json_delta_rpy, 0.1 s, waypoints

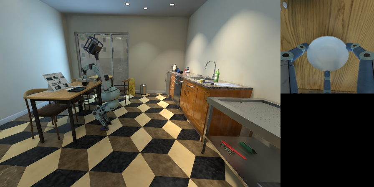R 503 -391 44, -1 -1 -100, 91 -41 0, 107, tips 0 -63 147, 53 31 147, -52 30 147. Base. Camera -691 1984 493, 2 -96 -27, -100 -3 2

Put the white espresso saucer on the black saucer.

{"arm": {"position": {"x": -9.9, "y": 52.0, "z": 37.1}, "rotation": {"roll": 0.3, "pitch": -0.4, "yaw": 0.0}, "grip": 0.65, "thumb": {"thumb_x": 0.0, "thumb_y": 9.8, "thumb_z": 0.2}, "index": {"index_x": -11.7, "index_y": -7.0, "index_z": 0.2}, "middle": {"middle_x": 11.4, "middle_y": -6.3, "middle_z": 0.0}}, "base": {"forward": 0.5, "left": 0.4, "turn_left": 0.0}}
